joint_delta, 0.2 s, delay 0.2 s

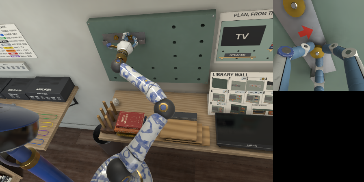R joints 40 70 108 95 -150 61 124, 752 80 560, 100 1 0, 1 -77 64, 22, tips 0 -18 147, 10 11 145, -20 14 147. Torso joints 496. Base. Camera -204 -298 1186, 63 28 -73, 22 -96 -18

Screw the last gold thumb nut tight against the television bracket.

R498500501499498501504484t500516492i489496495m517476487 B500500500
